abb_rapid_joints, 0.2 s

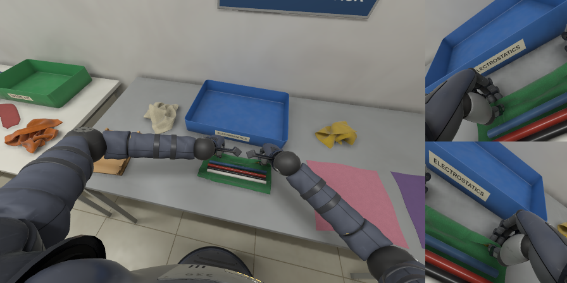R joints 24 30 -47 105 10 -68 56, 533 -122 20, 7 12 -99, 100 -4 6, 5, tips 16 38 123, 20 58 124, 4 59 124, -13 57 123, -27 57 109. L joints 60 31 -94 100 19 -61 89, 540 52 20, 6 -13 -99, -100 4 -6, 8, tips 15 -37 123, 21 -58 124, 4 -60 125, -13 -59 122, -28 -59 109. Torso joints 787. Base. Head 10 52. Camera 123 13 641, 61 11 -79, 17 -98 0
T_ROB_R: MoveAbsJ [23.9,30.1,-46.8,104.7,9.8,-68.2,56.2], vmax, fine, tool0;
T_ROB_R: g_MoveTo 4.9;
T_ROB_R: Set_thumb [15.9,38.1,123.1];
T_ROB_R: Set_index [20.5,57.6,124.2];
T_ROB_R: Set_middle [3.7,58.6,124.2];
T_ROB_R: Set_ring [-12.6,57.2,122.6];
T_ROB_R: Set_little [-27.4,57.1,109.4];
T_ROB_L: MoveAbsJ [60.2,30.8,-94.3,99.5,19.1,-61.3,89.3], vmax, fine, tool0;
T_ROB_L: g_MoveTo 7.6;
T_ROB_L: Set_thumb [15.5,-36.8,123.5];
T_ROB_L: Set_index [20.9,-58.2,124.1];
T_ROB_L: Set_middle [3.9,-60.5,124.9];
T_ROB_L: Set_ring [-13.0,-59.1,122.4];
T_ROB_L: Set_little [-27.9,-58.6,109.2];
Set_torso [786.9];
Set_base [0.0,0.0,0.0];
Set_head [10.0,52.1];

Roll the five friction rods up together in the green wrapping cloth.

T_ROB_R: MoveAbsJ [24.3,29.7,-46.8,103.5,10.0,-67.5,55.9], vmax, fine, tool0;
T_ROB_R: g_MoveTo 1.9;
T_ROB_R: Set_thumb [15.8,40.0,122.1];
T_ROB_R: Set_index [20.4,58.2,124.8];
T_ROB_R: Set_middle [3.7,58.3,124.1];
T_ROB_R: Set_ring [-12.4,55.0,121.9];
T_ROB_R: Set_little [-27.3,57.1,109.4];
T_ROB_L: MoveAbsJ [60.2,30.4,-94.2,98.2,19.4,-60.6,88.9], vmax, fine, tool0;
T_ROB_L: g_MoveTo 0.0;
T_ROB_L: Set_thumb [16.1,-41.0,121.8];
T_ROB_L: Set_index [20.9,-57.1,124.1];
T_ROB_L: Set_middle [3.9,-59.7,124.6];
T_ROB_L: Set_ring [-12.6,-56.4,121.5];
Set_base [0.1,0.0,0.0];
Set_head [10.1,52.1];
